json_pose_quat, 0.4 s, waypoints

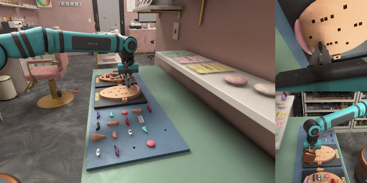R 813 450 68, 0 0 -100, -99 -10 0, 9. Camera 802 -376 418, 7 90 -43, 100 -8 -1
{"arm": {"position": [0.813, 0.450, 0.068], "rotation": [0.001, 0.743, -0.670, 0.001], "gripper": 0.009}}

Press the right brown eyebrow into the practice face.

{"arm": {"position": [0.813, 0.450, 0.064], "gripper": 0.000}}
